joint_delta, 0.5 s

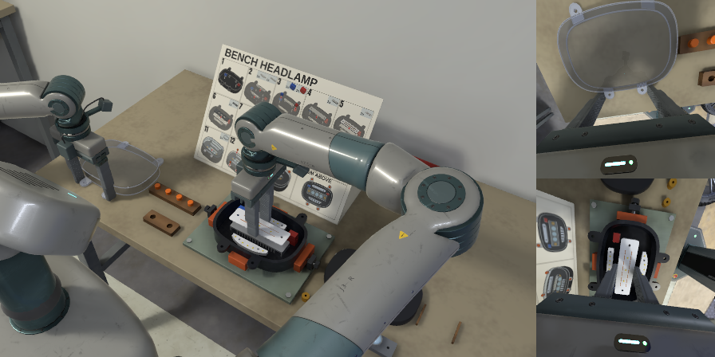R joints 109 15 -97 109 -73 82 -5, 495 19 66, 0 0 -100, -99 -11 0, 37. L joints 127 87 -119 137 98 -94 56, 365 431 14, 0 -1 -100, 10 -99 1, 98. Torso joints 560. Camera -15 -396 840, 57 44 -70, 63 -78 2

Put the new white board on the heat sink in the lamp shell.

R493500495503491495503490 L501501501501499500500490
